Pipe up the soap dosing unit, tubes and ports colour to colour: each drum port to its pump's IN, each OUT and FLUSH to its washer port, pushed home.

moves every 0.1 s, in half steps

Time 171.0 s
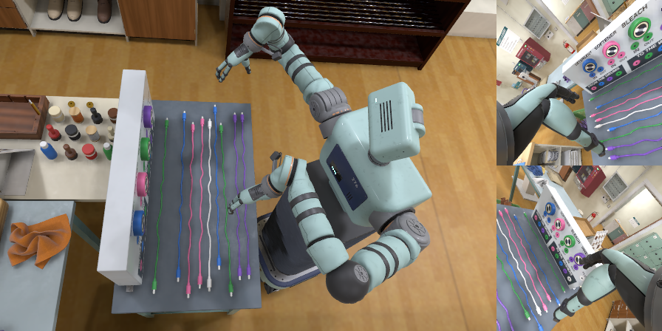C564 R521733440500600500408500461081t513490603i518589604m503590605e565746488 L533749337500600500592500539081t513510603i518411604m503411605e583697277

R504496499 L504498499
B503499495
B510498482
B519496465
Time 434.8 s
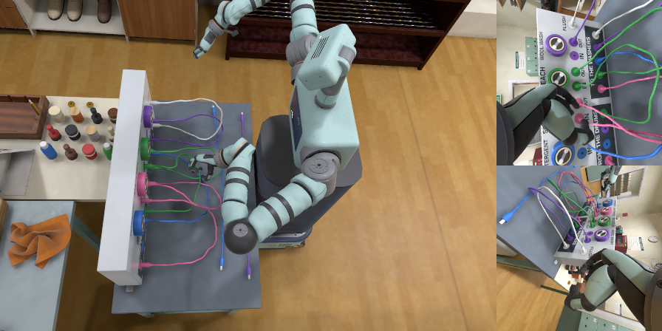C564 R487783507444580520467501406015t514520591i514558591m505537562e581725549 L496789373467579448586503449015t514479590i514442591m506463562e529740311

R515504541503526501500e530508502 L528496466493460498500
R515504541501528502500e525504499 L528496466496460499500
R517506541501526502500e523500498 L528496465496462499500
R517506541503528503500e523500498 L525498463496462499500
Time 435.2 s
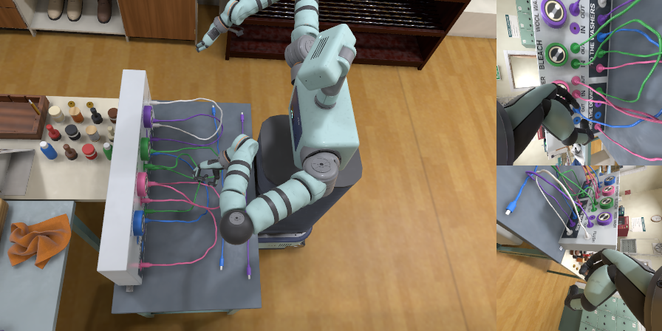C564 R490785517449580532449502414015t514520591i514558591m505537562e588726549 L502789366484577438597501476015t514479590i514442591m506463562e525733316

R515504541503528503500e521500499 L521498465496460499500e487440530
R511502530501520502500e512500498 L514496474496470499500e493448528
L506496487e498474511
L502498495499496498500
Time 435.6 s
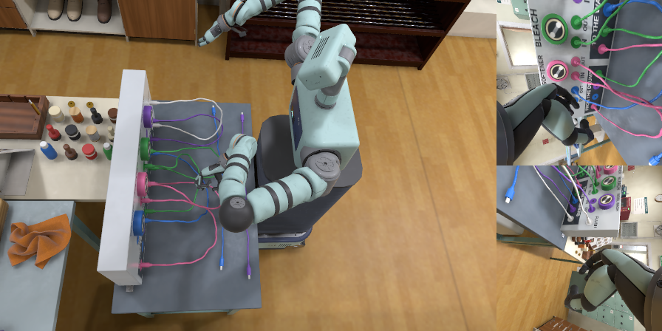C564 R492786524453579540437501422015t514520591i514558591m505537562e591726549 L505789361496575434600501495015t514479590i514442591m506463562e524724320

R503496497
hold
L504498499
B500501500
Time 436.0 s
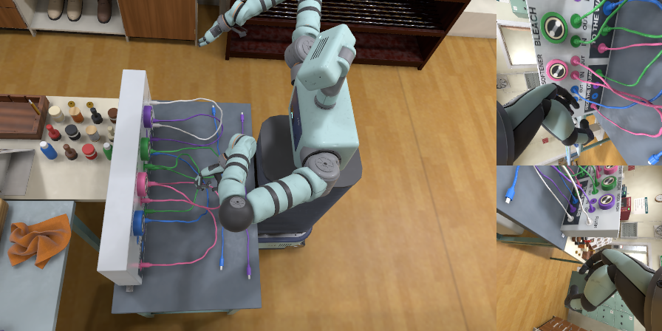C564 R492786524453579540437502422015t514520591i514558591m505537562e592726549 L505788360497575434600500496015t514479590i514442591m506463562e524724321

B500509500
R501496497 B500522500
B500535500
B499547499
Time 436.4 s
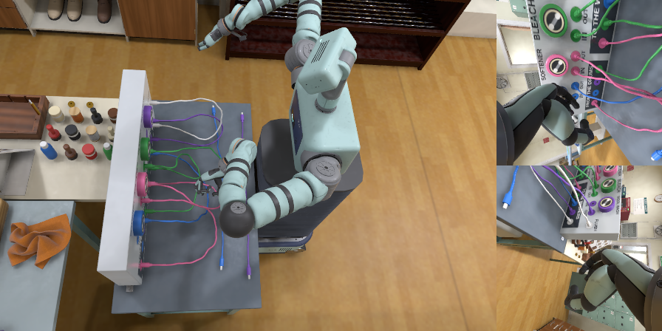C564 R493787517453579539437501422015t514520591i514558591m505537562e592726540 L506788353497575433600500496015t514479590i514442591m506463562e525724311

B499555499
B499558500
B499556500
B499552499
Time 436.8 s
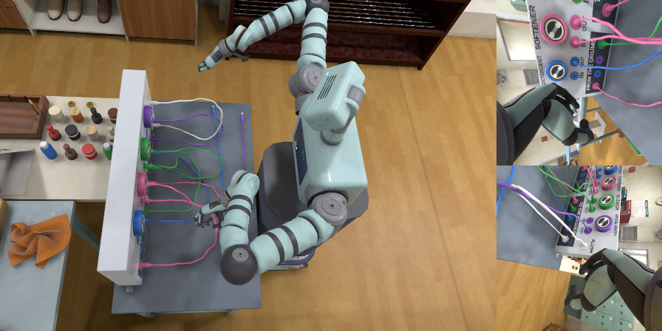C564 R495786489453578540437502422015t514520591i514558591m505537562e594726515 L507789326497575434600500496015t514479590i514442591m506463562e526724287

B500543499
B500532500
B500518500
hold
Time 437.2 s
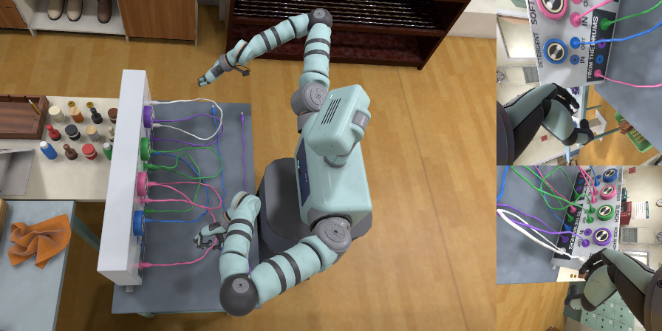C564 R496786475453578540437502422015t514520591i514558591m505537562e595726500 L508789311497576435600500496015t514479590i514442591m506463562e526723273

hold
hold
hold
hold
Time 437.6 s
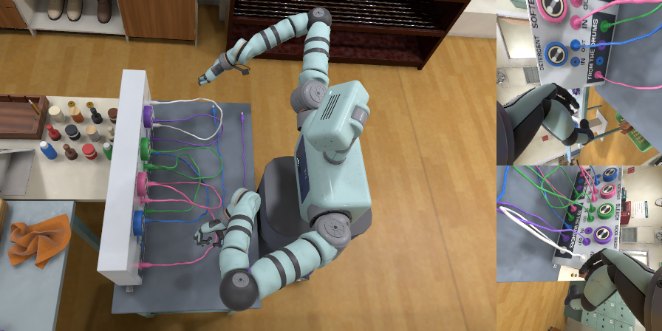C564 R496787478453579540437501422015t514520591i514558591m505537562e595726500 L508788314497575434600500496015t514479590i514442591m506463562e526723273

hold
hold
hold
hold
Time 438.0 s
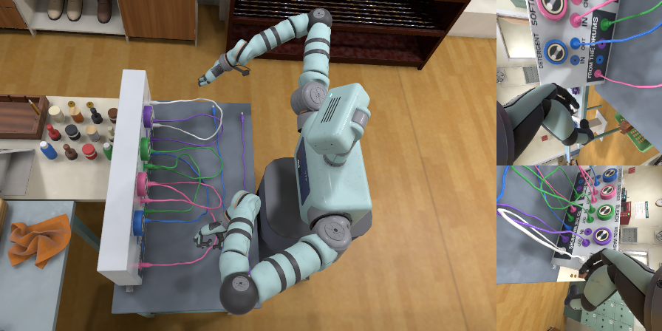C564 R496786476453579540437502422015t514520591i514558591m505537562e595726500 L508789312497575434600500496015t514479590i514442591m506463562e526724273

R513534512500516500500e499500503 L503532503e488514515
R523570522503532501500e482500502 L505568502e477534525
R523582517503536501500e463496503 L507580502e477554525
R521582512503536501500e437488501 L510580503e481564518
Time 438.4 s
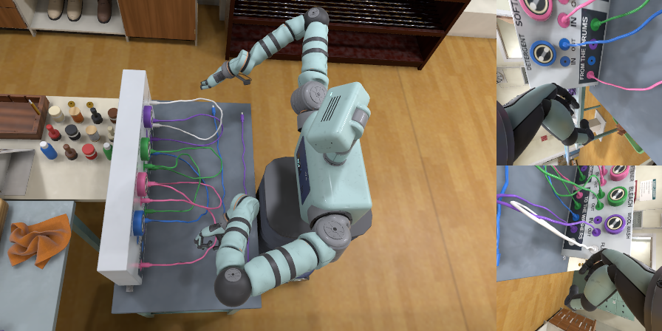C564 R499800481461578549424502436015t514520591i514558591m505537562e591726501 L509801313497575434600500496015t514479590i514442591m506463562e523730277

R518582508503536503500 L514580503
R516584503502536506500e380490490 L518578502502498499500
R516584498501536504500e378518484 L521574499
R517588494501536502500e393550485 L526568497
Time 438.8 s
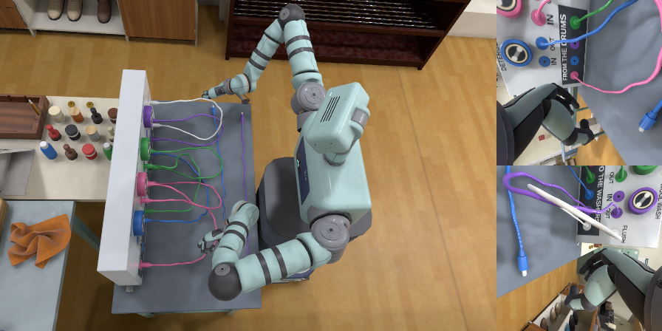C564 R503817482472576558411502455015t514520591i514558591m505537562e567726499 L511817314498575434600500497015t514479590i514442591m506463562e520745282

R517588494501536504500e412574487 L532560495
R519584493501534504500e434586483 L538556493
R516564479501526502500e449574482 L540552492
R513540466500518500500 L540546492
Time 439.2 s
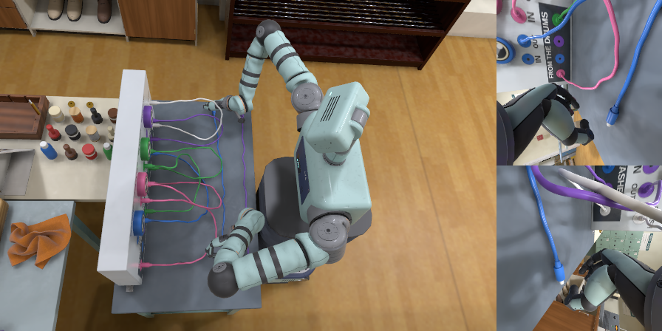C564 R507838480488576564402500482015t514520591i514558591m505537562e552742495 L519832313498575434600500497015t514479590i514442591m506463562e520756284

R508518474502510499500 L525528493
R502502489 L509506497
L504498499
hold
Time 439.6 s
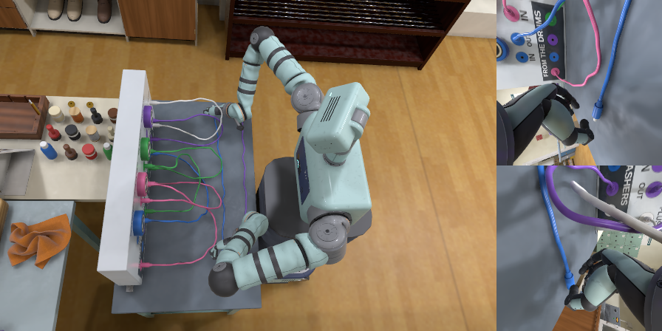C564 R507840477491575565401500486015t514520591i514558591m505537562e548746494 L522836312498575434600500497015t514479590i514442591m506463562e520759285

hold
hold
R499496498 L501498497
L499498498
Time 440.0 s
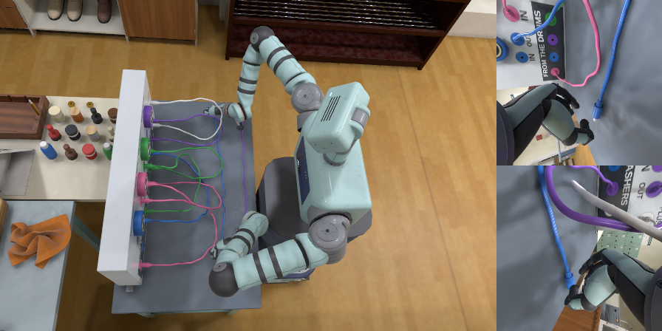C564 R507840477491575565401500486015t514520591i514558591m505537562e548746494 L522836312498575434600500497015t514479590i514442591m506463562e521760285

hold
R500496500
hold
hold
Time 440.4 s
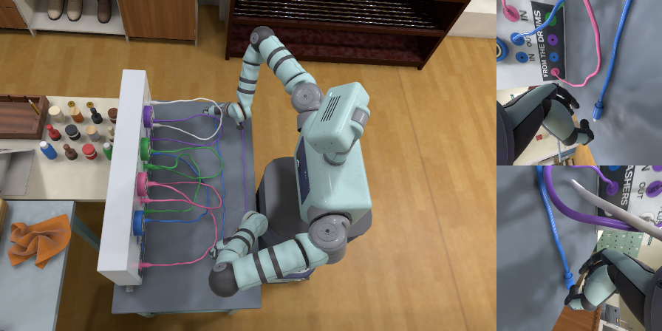C564 R507840477491575565401500486015t514520591i514558591m505537562e548746494 L522836312498575434600500497015t514479590i514442591m506463562e521759285

R504504499500498500500 L504518501
R506512498500496500500 L505538502
R506520498501496502500 L504540501
R504520499 L504532499
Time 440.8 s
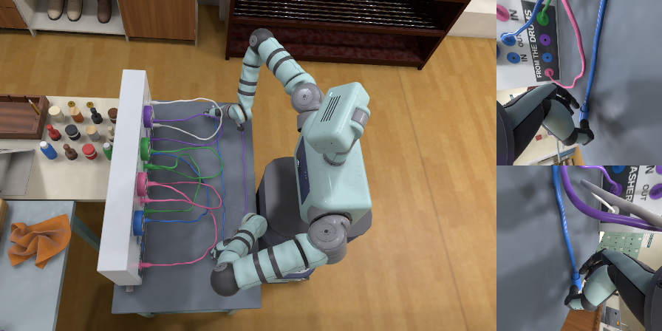C564 R507844477489575565401500484015t514520591i514558591m505537562e548748493 L522843313498575434600500497015t514479590i514442591m506463562e522765286

R501512497 L504518499
L502504499
Rt501500500
hold
R502498499t501503500i500498500 Lt500498500i500503500
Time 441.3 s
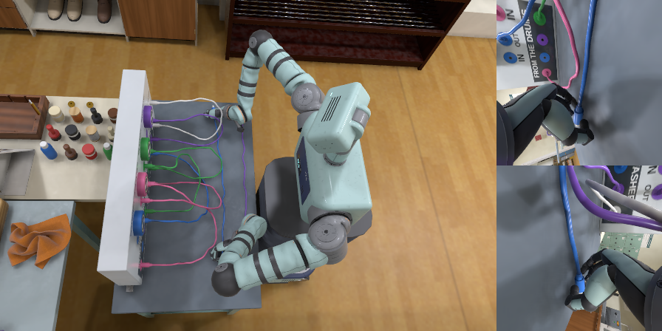C564 R507845477489575565401500483014t513520590i514558591m505537562e547750493 L522845312498575434600500497015t514479590i514442591m506463562e522767286

Rt501505500i500495500 Lt501496500i501505500
R501498502 L503498501
Ri501495500 Lt501497500i501505500
Ri501496500 Lt500498500i500505500
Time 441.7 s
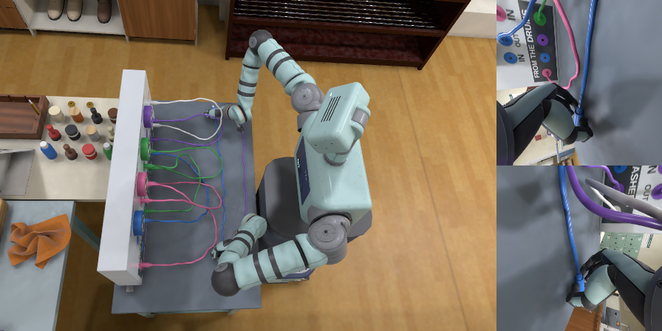C564 R507845477489575565401499483008t514525590i515554591m505537562e547750493 L522845313498575434600500497009t514476590i515446591m506463562e522767286

Rt501501500i501496500 Lt500498500
Rt500502500i500496500 Lt500498500i500505500
Rt500498500i499500500 Lt500500499i500502499
Rt500503499i500497499m500500499 Lt501495498i501506497m500500498
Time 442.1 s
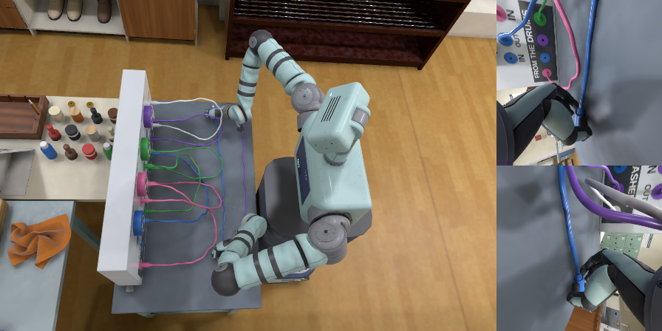C564 R507845477489575565401499483007t514525590i515551591m505537562e547750493 L522845313498575434600500497006t514475590i515449591m506463562e522767286

Rt501507497i501493497m500500497 Lt501491496i502509495m500500497
R502496499t502511495i502490495 Lt501492497i501507496
R504490499m500500497 L502492499t501494497i501506497m500500497
R503480497t501509497i501491496m500500497 L502482499t501493497i501507496
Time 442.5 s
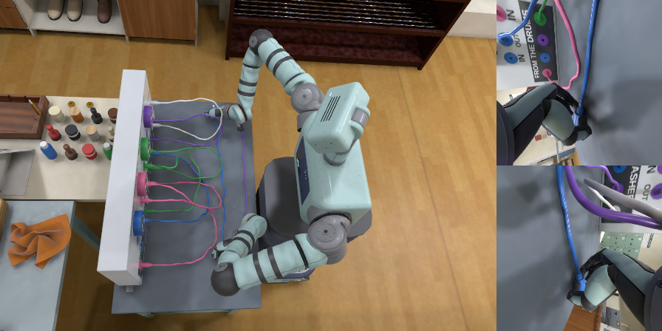C564 R507844477489575565401500484004t515527589i515550591m505537558e548749493 L522844313498575434600500497005t515474589i515450591m506463558e522767286

R502466495t501504499i501495498 L501468502t501497499i501504498m500500497
R502460493i501496498m500500497 L501460504t500498500i500503499
R501472496500500500500i501496498 L503472501t500498499m500500497
Rm500500498
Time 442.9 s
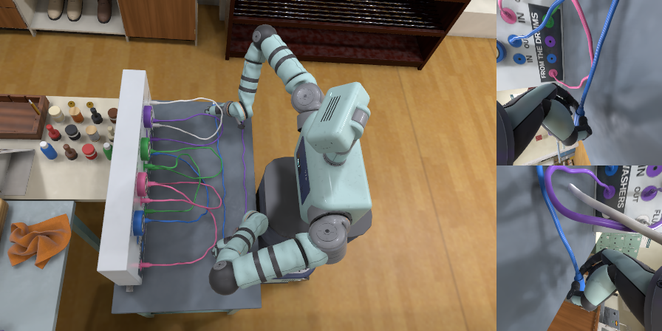C564 R507838477489575565401500483004t515527590i515550591m505537555e550745495 L522838313498575434600500497005t515474590i515450591m506463555e521762287

R502496499t500504498m500500498 Lt500495498i501505498m500500498
hold
R504496499500498500500 L502496499m500499498
R514492497500484500500t500504499m500501499 L505492507500502500500
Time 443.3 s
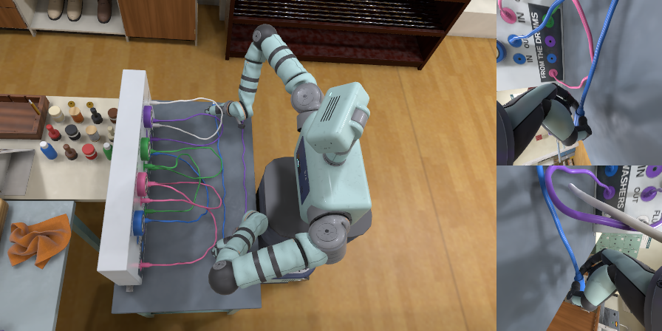C564 R507838477489575565401500483004t515527590i515550591m505537554e550745495 L522838313498575434600500497005t515474590i515450591m506463553e521762287

R522488496500470500500e524476513 L507486512500506500500
R527486499500464500500e533472516 L507484514500506500500
R527486499500462500500e547478519 L508484516500506500500
R523484498500462500500 L508484516500506500500
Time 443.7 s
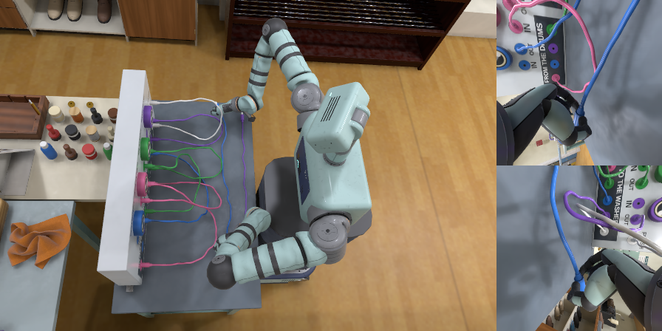C564 R512836476470575559411500455005t514526590i515550591m505538553e558740498 L523835317495575434600500492005t514474590i515450591m506462552e519760290

R521482499500462500500t501506498i501494498 L505484515500506500500e491486522
R518474498498462501500 L503484514500506500500e490480525
R514460497498462501500t501505498i501495498 L498480511500508500500e490476520
R503434497497462499500t501506498i501494497 L491472510500512500500
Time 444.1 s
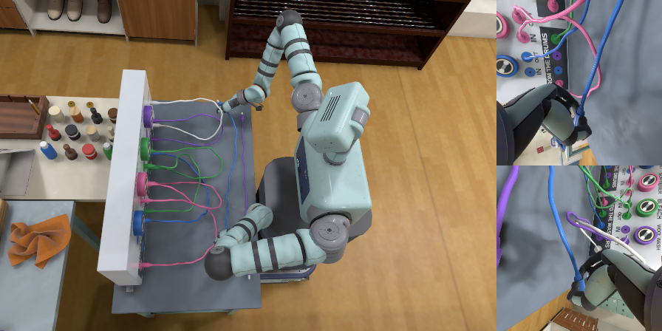C564 R515829476455576547428500431005t514527590i516550591m505538553e570732501 L523832321491575435599500486005t514474590i515450591m506462552e517756295

R492410494497462499500t501507497i501493496 L483466506502514499500
R485398493497462499500t501509497i501492496 L475464502503514501500
R479400488497462499500t501510496i501491495 L470466500503516501500
R470406481499464498500t501510495i502490494 L466468500502514499500
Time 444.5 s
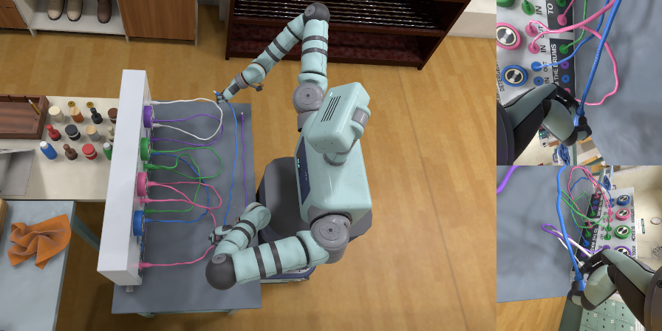C564 R512811474446577533447499415004t515527590i515550591m505538553e591721500 L517825322484576437597500476005t514474590i515450591m506462552e518750289

R459412470499468498500t501511495i502489494 L464470500500514500500
R448418457499472498500 L463472498500514500500e514484457
R440424445498476501500 L463472498502512499500
R441432432498476501500t501509496i502490495 L465470498503512501500t501495498i501506497
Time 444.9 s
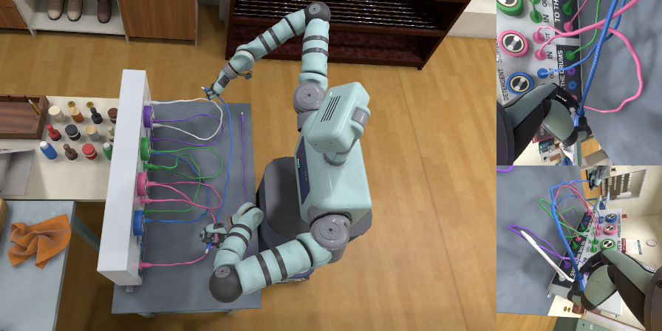C564 R499791463440578519469500405004t515528590i515550591m505538553e591719499 L508818322478577439594499465005t514474590i515450591m506462552e520745280

R447440423500474500500t501510495i502489494 L468468499503514501500i501505498
R459456410500476500500 L472464499502516499500
R472470399498480501500 L474460499500518500500
R483484393498482501500t501508497i502491495 L476460498503520501500
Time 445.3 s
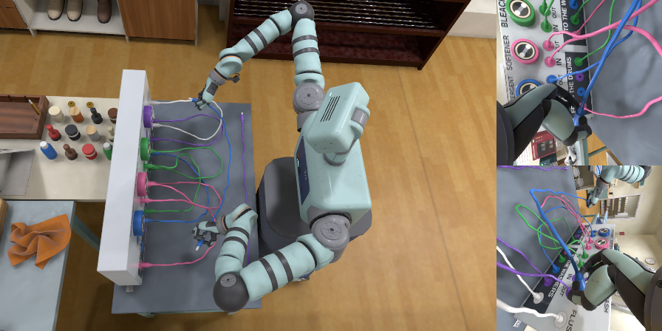C564 R490783443439578509486500401004t515528590i515550591m505538553e577721500 L501811322471577443589499454005t515474590i516450591m506462552e523737274

R492496390500484500500t501507498i502492496 L475462496503522501500
R496500389500486500500t500503499i501495498m500500499 L475468494502522499500
R494500389500488500500t500504499 L476474494500524500500
R494500389499490498500t500505498i500494497 L476478494501524502500
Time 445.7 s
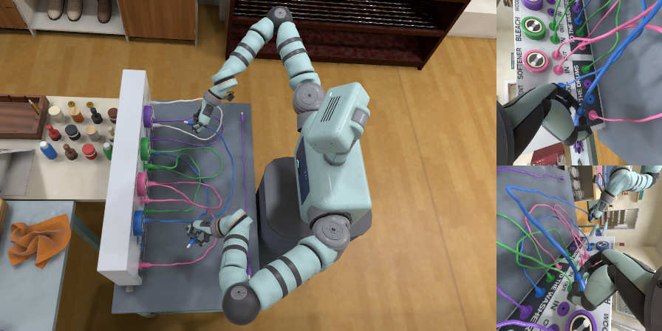C564 R488784419439579503496501400005t514527590i515550592m505538552e559725496 L494804322461577450579500438005t515474590i516450591m506462552e529730267

R495500391499490498500 L478480491500524500500
R495500391500492500500t501507497i502493496e407524453 L477480489500528500500e533474469
R495500391498494501500t501508497i502492496m500500501e408532444 L479482488502530499500e533474467
R495498391t501509496i502491495e412552438 L485484486502532499500e535478466
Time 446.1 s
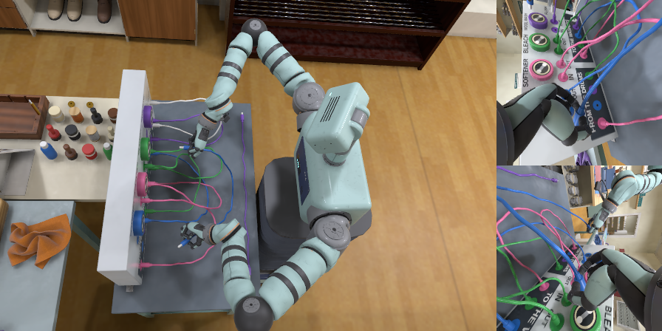C564 R486785394439579499502500400004t514527590i516550591m505538552e538732486 L489801320451578460564500423005t515474590i516450591m506462552e536725260

R495500391500498500500t501510496i501490495e417570428 L487484488500536500500i501506497
R495500391t502511495i501490494e424574419 L490490491500536500500t501493498i501507497
R495500391499498498500e433572409 L491500493502536499500t501492497i501508496
R495502391499500498500 L482518496506532500500t501491497i501509496
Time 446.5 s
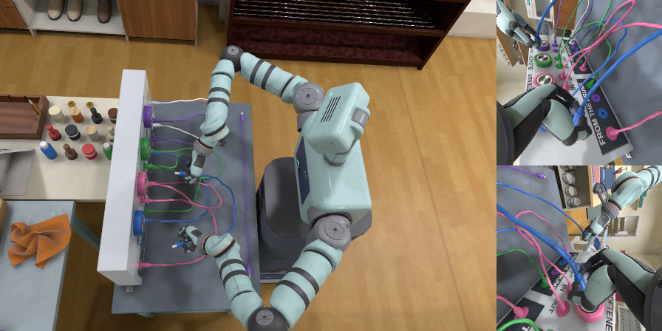C564 R485785373440580499502500400004t514527590i515549591m505538553e521747468 L486800318443577472543500410005t515474590i515451591m506462552e543722254

R496502393 L470534500513528500500t502490496i502510495
R494500394500502500500 L467546503512524498500t501489495i502511494
R493500392e466504393 L470554506512520498500
R492504395e475500396 L471556508513518500500t501489495
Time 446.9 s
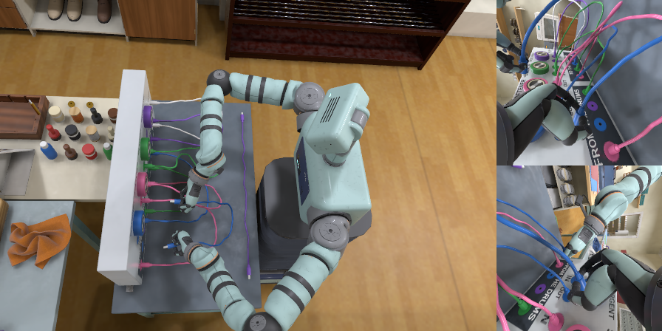C564 R483786345441581500501501400004t514527590i515549591m505538553e512750444 L477812320440580492524508403005t515474590i515451592m506462552e542732252

R489508398499500498500e486508397 L472556510513516500500
R472524410e497522408 L472556510510516499500
R455546427498496501500e504532422 L470556511510516499500
R440562451498494501500 L468556511513516500500
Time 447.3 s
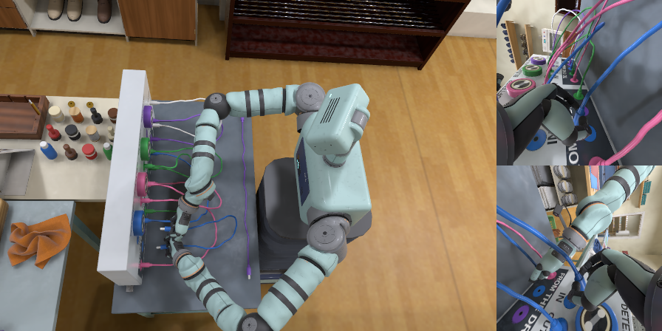C564 R475794326442582499502500400004t514527590i515549591m505538553e510754423 L470825322441580506511516402005t515474590i515451592m506462552e540749253

R430568472 L467554510511516500500
R429554487500496500500 L462540505506510500500
R440534498e509510465 L461522503504504501500
R465514504e504498482 L478508504
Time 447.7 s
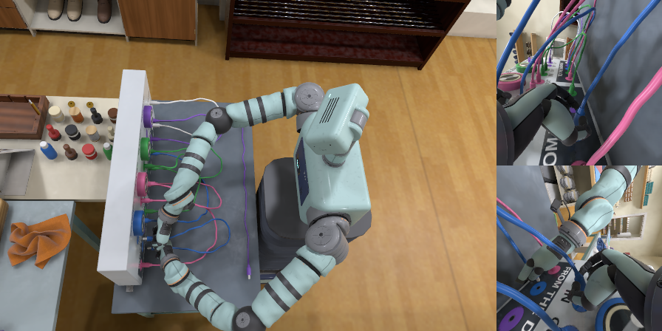C564 R462804322443582498504501400004t514527590i515549591m505538553e512760413 L463833322442580514504521402005t515474590i515451592m506462552e538763258

R489500504 L495498504500500500500
Rt502509496i502491495 Lt501493497i501507496
R502496506498500501500t501505498i501494497m500500499 Lt501496499i501505498
Rt501504499i501495498 Li501505497
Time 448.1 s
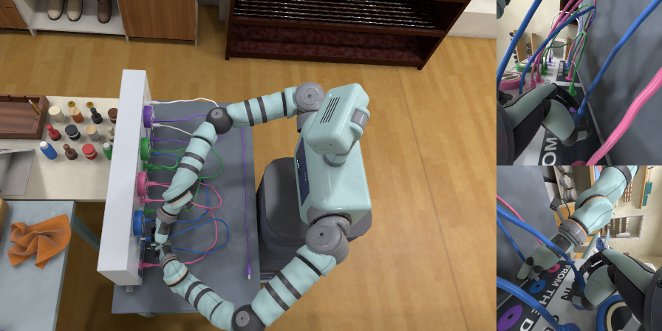C564 R461804322443582497505500400004t514527590i516549591m505538553e513759413 L462834323442580515504521402005t515474590i515451592m506462552e538763259

hold
R501498502t501505498
hold
hold
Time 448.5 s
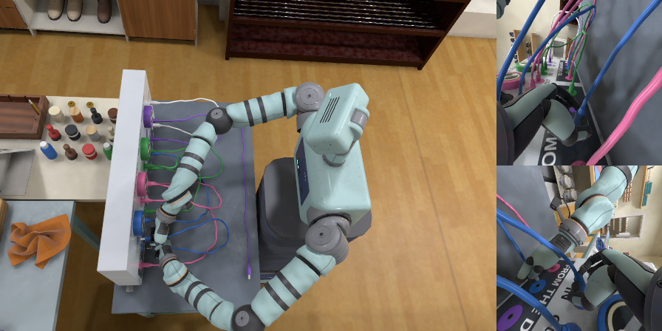C564 R460805322443582497504500400005t514526590i516549591m505538552e513759413 L462834323442580515504521402006t515475591i515451591m506462552e538763259

L501496504
hold
L501496504
hold
R503496503
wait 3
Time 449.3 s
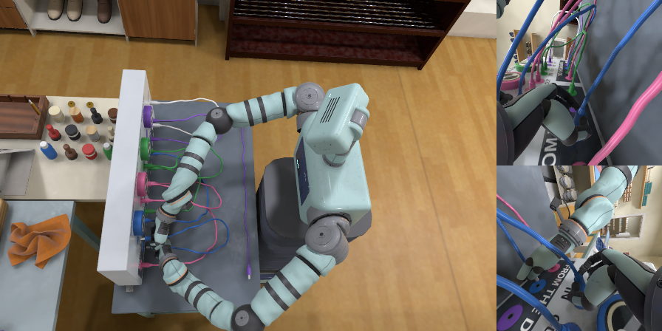C564 R460805322443582497505500400005t514526590i516549591m505538552e513759413 L461834323442580515504521402006t515475591i515451591m506462552e538763259

R498502505 L496496506
R494504506 L489498510
R491502505 L488498508
R491498503 L491496503
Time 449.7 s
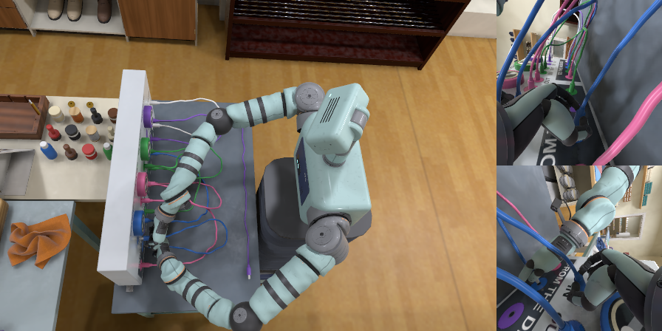C564 R459806323443582497504500400005t514526590i516549591m505538552e513760413 L459834324442580514504521402006t515475591i515451591m506462552e536764261

R492496501 L492496501
R492496501 L492496501t501494497i501504498
L494496502
Rt501507498i500495497
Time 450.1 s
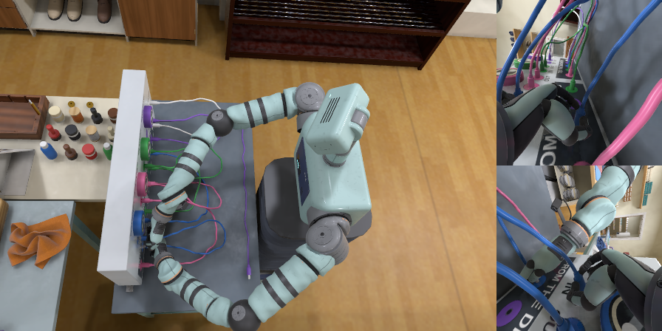C564 R457806323443582497505500400005t515526590i516549591m505538552e513760411 L457834324442580515504521402006t516474590i515451591m506462552e535764262

Rt501508497i501493496m500500501
Rt501509496
Rt501510496i501492496
Rt501511495i501491495
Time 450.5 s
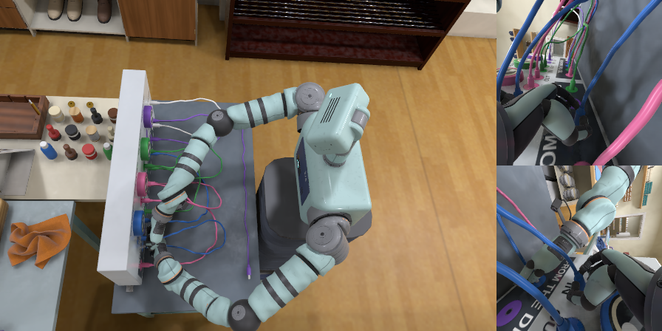C564 R457806323443582497505500400004t515527590i516549591m505538553e513760411 L457834324442580515504521402005t516474590i516451591m506462552e535764262

R499494503i501490495 L500496500
R498490501
R496490501 L498494501
R494492502 L494494500t499494497i500506497
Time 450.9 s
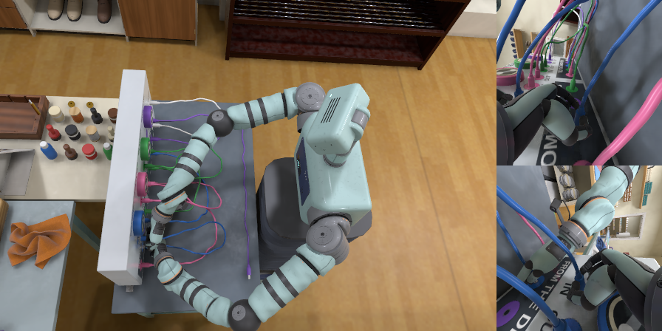C564 R457805322443582497505500400004t515527590i515549591m505538553e513759411 L457833324442580515504521402005t516474590i516451591m506462552e535764262

R492494503 L494496500t499492497i501507497
R491498503 L494500500t499491497i501508496
R489500504 L492500501t500490496i502509495
R489500506 L491500503t500489496i502510495
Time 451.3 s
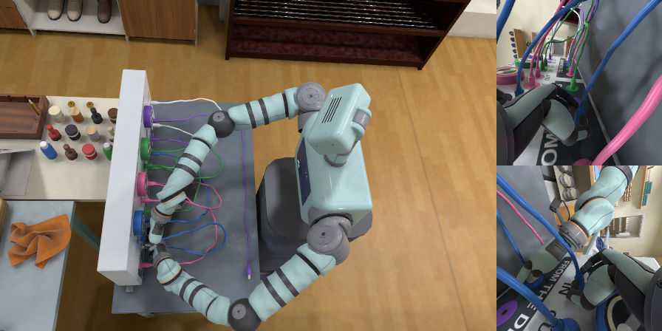C564 R456805322443582497505500400004t516527589i515549591m505538553e513759410 L457833324442580515504521402005t516474590i515451591m506462552e534764263

Lt500489495i502511494
L494498500
R493498505
R495496504 L498496501
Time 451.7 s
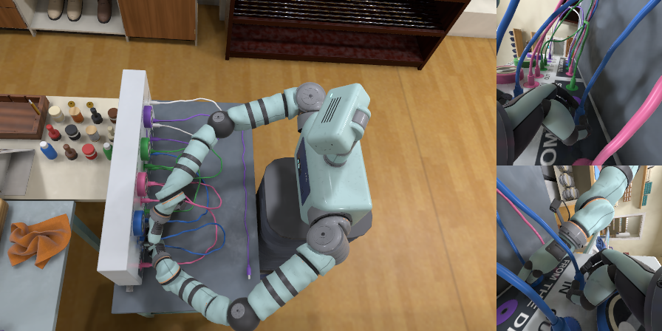C564 R456805322443582497505500400004t516527589i515549591m505538553e513760409 L456834324442580515504521402005t516473590i515450591m506462552e534765263

hold
hold
hold
hold
R500496506t499505498i501494497 L501496502t500495498i501506497
